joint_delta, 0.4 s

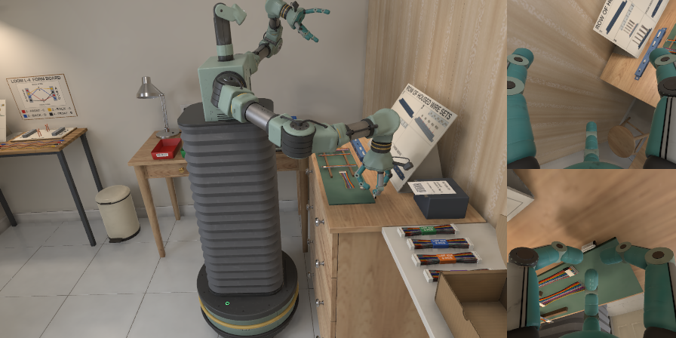R joints 70 53 -71 81 -138 115 -42, 522 -396 977, -7 2 -100, -87 -49 5, 24, tips 0 -20 132, 17 10 133, -18 10 133. L joints 103 65 -38 130 -118 108 -98, 408 246 1429, 77 -40 -49, -56 -79 -25, 142, tips 0 82 147, 71 -41 147, -71 -41 147. Torso joints 466. Base. Camera 228 -1411 1588, -9 89 -45, 99 5 -9

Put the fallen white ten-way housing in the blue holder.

R546497432489565460133499t500499500i500500500m500500500 B500500500
